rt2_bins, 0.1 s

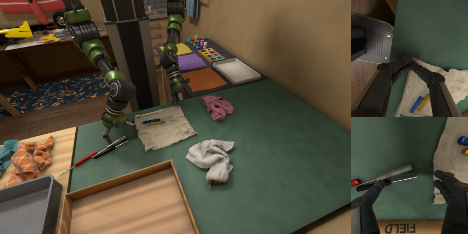R 470 -164 43, -1 4 -100, -15 99 4, 103, tips 0 -61 145, 12 59 146, -12 59 146. L 315 157 25, 9 0 -100, 98 17 9, 0, tips 0 5 146, 12 -2 147, -12 -3 147. Base. Camera 986 -65 600, -68 21 -70, 32 95 -4

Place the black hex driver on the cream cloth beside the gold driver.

0 135 113 127 126 128 132 48 128 128 128 128 128 128 128 128 128 128 128 128 128 128 128 255 128 128 128 128 128 128 128 128 128 128 128 128
